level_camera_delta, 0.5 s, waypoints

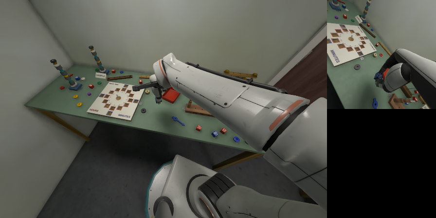R -31 461 411, 2 100 -1, -25 1 97, 9, tips 21 44 176, 22 86 178, 9 64 89, -14 61 80, -31 60 72. Base. Head 24 54. Camera 1404, 0 81 59, 100 0 0

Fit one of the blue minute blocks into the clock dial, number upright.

R327542498500432502491t501514496i502487496m500500500r500500500l501500500
